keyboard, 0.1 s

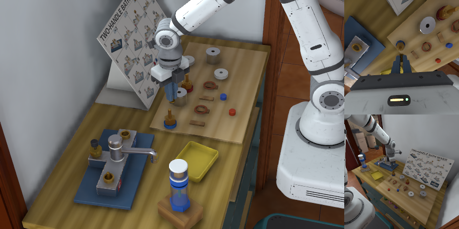R -40 1096 1358, 0 100 1, 76 -1 65, 7. Camera 1230, -2 65 76, 100 3 0

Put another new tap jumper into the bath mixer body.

> a21 r3 s13 x7
